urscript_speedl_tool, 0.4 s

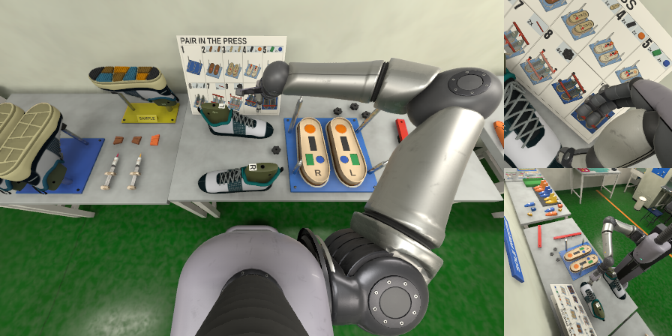R 20 444 444, -15 99 0, 0 0 100, 37, tips 13 15 105, 20 64 105, 5 64 105, -8 34 55. Base. Head 0 66. Camera 1443, 0 91 41, 100 0 0

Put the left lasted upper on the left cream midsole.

speedl(in_tool([0.127, 0.063, 0.034, -0.02, 0.25, 0.17]), a=5)
rq_move(139)
set_thumb([0.000, 0.000, 0.000])
set_index([0.000, 0.000, 0.000])
set_middle([0.000, 0.000, 0.000])
set_ring([0.000, 0.000, 0.000])
set_base([0.000, 0.000, 0.000])
set_head([0.00, 0.00])
